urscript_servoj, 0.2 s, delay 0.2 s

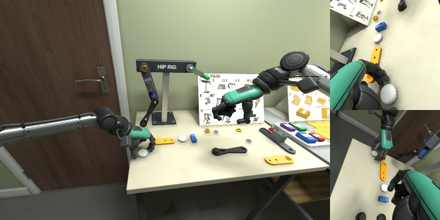R joints 94 72 -57 97 114 -85 -41, 514 -295 176, 1 0 -100, 37 93 0, 30, tips 16 16 107, 16 78 107, 6 43 74, -10 40 66, -21 39 60. L joints 108 36 -100 95 93 -45 -3, 566 4 15, 0 0 -100, -48 88 0, 52, tips 15 -13 125, 24 -80 125, 7 -80 125, -10 -40 66, -21 -39 60. Torso joints 143. Base. Camera 213 -15 405, 86 -16 -48, -16 -99 4
servoj([1.6451, 1.2579, -0.9894, 1.6921, 1.9905, -1.4821, -0.7102]) # right
rq_move(176) # right
set_thumb([0.016, 0.016, 0.107]) # right
set_index([0.016, 0.078, 0.107]) # right
set_middle([0.006, 0.043, 0.074]) # right
set_ring([-0.010, 0.040, 0.066]) # right
set_little([-0.021, 0.039, 0.060]) # right
servoj([1.8865, 0.6220, -1.7403, 1.6661, 1.6264, -0.7830, -0.0487]) # left
rq_move(117) # left
set_thumb([0.015, -0.013, 0.125]) # left
set_index([0.024, -0.080, 0.125]) # left
set_middle([0.007, -0.080, 0.125]) # left
set_ring([-0.010, -0.040, 0.066]) # left
set_little([-0.021, -0.039, 0.060]) # left
set_torso([0.143])
set_base([0.000, 0.000, 0.0000])

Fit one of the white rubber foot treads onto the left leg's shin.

rq_move(175) # right
servoj([1.8878, 0.6245, -1.7393, 1.6689, 1.6261, -0.7845, -0.0479]) # left
rq_move(157) # left
set_thumb([0.015, -0.021, 0.125]) # left
set_index([0.024, -0.071, 0.125]) # left
set_middle([0.007, -0.071, 0.125]) # left
set_ring([-0.010, -0.041, 0.066]) # left
set_base([0.000, 0.000, 0.0001])
